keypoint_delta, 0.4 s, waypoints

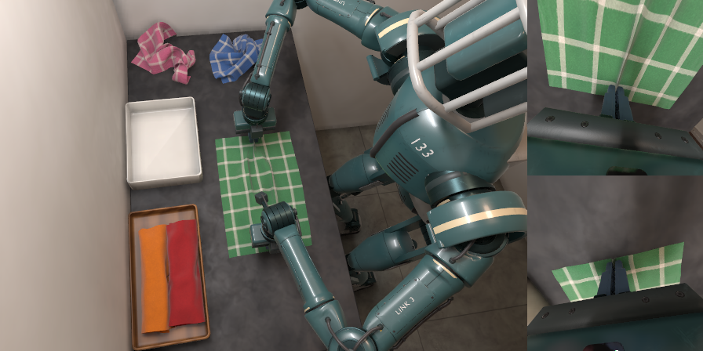R 33 1049 602, 1 100 1, 99 -1 16, 3. L 81 1049 283, -1 100 -1, 99 1 16, 3. Camera 1063, 5 91 42, 100 -6 0

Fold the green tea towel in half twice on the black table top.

R500495501505499499496499498 L499495500498499499506500501
